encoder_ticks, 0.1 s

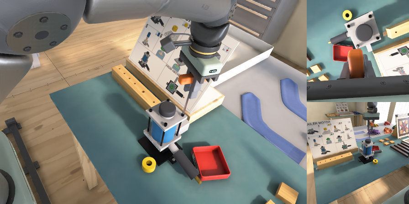R joints 47 36 54 91 -31 69 -148, 571 -91 1096, 0 0 -100, 32 95 0, 19. Torso joints 575. Camera 200 -342 1474, 49 51 -71, 78 -62 9
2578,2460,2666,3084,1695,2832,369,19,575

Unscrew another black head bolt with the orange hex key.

2543,2433,2602,3083,1742,2818,601,0,575
